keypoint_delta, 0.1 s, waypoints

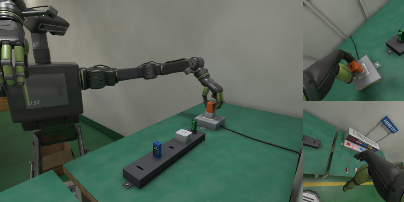R -326 72 449, 0 100 0, 44 0 -90, 96, tips 15 -12 123, 21 106 124, 4 106 125, -13 107 122, -28 104 102. L 287 265 810, 2 100 -1, -73 2 69, 26, tips 15 -25 124, 24 -66 125, 5 -66 125, -10 -43 56, -22 -42 51. Base. Camera 358, 0 28 96, 100 -1 0

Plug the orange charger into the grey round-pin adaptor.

R503500499500501501500501501 L502498499508500493486502513t506457480i497522492m500522490r500500500l500500500 B500500500
